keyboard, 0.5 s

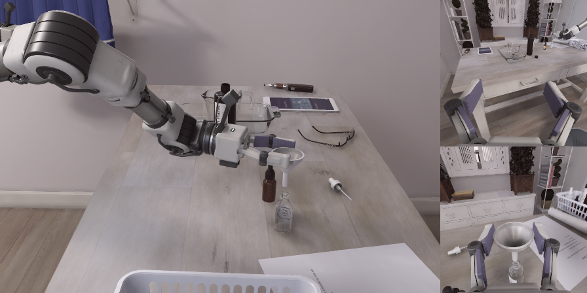R 132 404 925, 96 8 -26, -26 0 -97, 62. L -592 364 1745, 92 7 -39, -39 2 -92, 96. Camera 1452, 0 39 92, 100 -1 0

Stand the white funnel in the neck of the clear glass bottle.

R> f20 s1 x6
